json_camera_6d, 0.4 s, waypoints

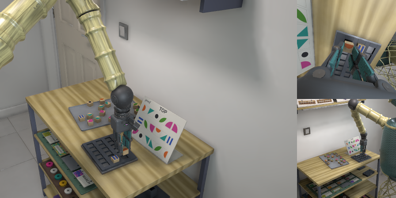R -108 192 1223, -3 88 48, -82 25 -51, 25. Base. Camera 825, 4 -88 -47
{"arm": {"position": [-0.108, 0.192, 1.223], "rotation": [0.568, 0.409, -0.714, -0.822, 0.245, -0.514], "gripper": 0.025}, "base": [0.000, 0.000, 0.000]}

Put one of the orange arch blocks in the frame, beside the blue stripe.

{"arm": {"position": [-0.109, 0.194, 1.224], "rotation": [0.569, 0.411, -0.712, -0.822, 0.244, -0.515], "gripper": 0.015}, "base": [0.000, 0.000, 0.000]}
